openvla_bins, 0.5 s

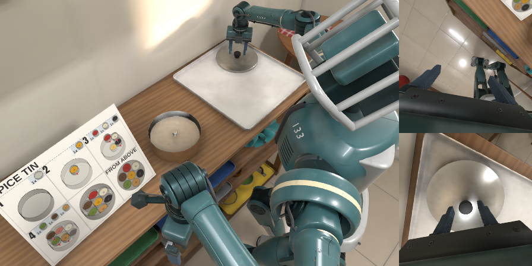R 177 -378 1511, 1 61 80, 99 11 -9, 54. L -27 211 689, 0 61 79, 36 -74 58, 110. Base. Camera 1006, 0 -61 -79

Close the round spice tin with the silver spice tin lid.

128 133 135 128 128 128 125 128 128 128 128 128 128 255 128 128 128
